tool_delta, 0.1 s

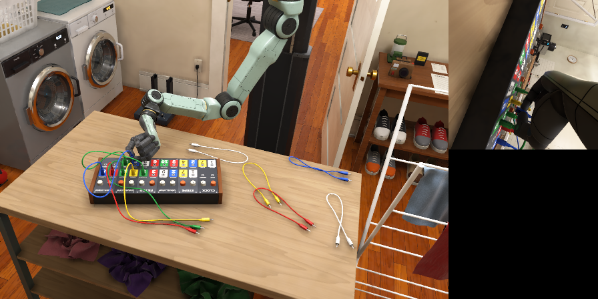R -274 899 1107, -61 38 -70, 75 -3 -67, 0, tips 23 42 129, 25 64 132, 8 54 76, -14 52 68. Base. Camera 993, 4 60 80, 100 -6 0

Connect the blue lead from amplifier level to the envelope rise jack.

R504500499499485500500t504525485i505477482m500500500r500500500
